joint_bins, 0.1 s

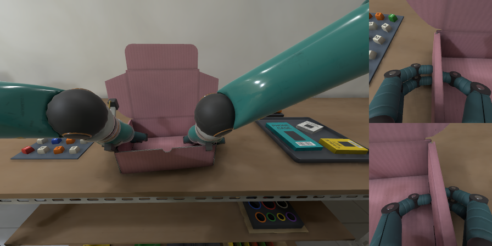R joints 86 29 -106 88 -148 59 14, 574 -54 9, 69 -2 -72, 5 -100 7, 5, tips 0 -6 127, 12 16 130, -12 16 129. L joints 59 47 -74 104 -162 72 -2, 549 178 26, 70 9 -71, 11 -99 -2, 5, tips 0 19 127, 12 -3 129, -12 -2 129. Torso joints 489. Base. Head 0 28. Camera 196 1 276, 88 0 -47, 0 -100 0

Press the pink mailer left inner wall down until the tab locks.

128 128 128 128 128 128 128 0 128 128 128 128 128 128 128 128 128 127 127 128 127 127 127 128 0 128 128 128 128 127 129 128 127 129 128 128 128 128 128 128
